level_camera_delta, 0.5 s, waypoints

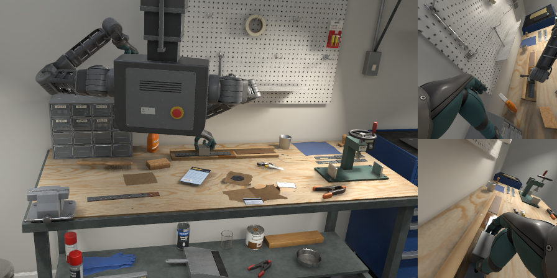R 20 816 2056, -6 96 26, 98 1 22, 60, tips 15 10 124, 24 86 125, 6 86 126, -10 43 55. L -352 396 1977, 0 100 0, -52 0 -85, 96, tips 15 12 123, 21 -106 124, 4 -106 125, -13 -107 122. Base. Camera 877, 2 35 94, 100 -6 0

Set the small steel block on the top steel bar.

R500501499500500500509t501494500i500503500m500503499r500497510 L500500500 B500500500
